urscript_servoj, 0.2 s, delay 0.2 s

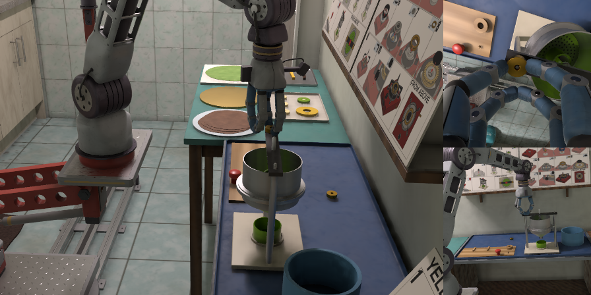R joints 39 21 87 0 73 34, 748 -349 243, 0 1 -100, 29 -96 0, 19, tips 18 -17 146, 18 18 146, -18 6 143, -18 -5 142. Torso joints 305. Camera 694 -1388 675, -3 91 -42, 100 4 2
servoj([0.6781, 0.3617, 1.5114, 0.0056, 1.2703, 0.5946])
rq_move(217)
set_thumb([0.018, -0.017, 0.146])
set_index([0.018, 0.018, 0.146])
set_middle([-0.018, 0.006, 0.143])
set_ring([-0.018, -0.005, 0.142])
set_torso([0.305])

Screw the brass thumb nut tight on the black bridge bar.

servoj([0.6582, 0.3489, 1.5310, 0.0038, 1.2679, 1.3476])
rq_move(248)
set_thumb([0.018, 0.004, 0.137])
set_index([0.018, -0.013, 0.131])
set_middle([-0.018, -0.012, 0.133])
set_ring([-0.018, 0.013, 0.132])
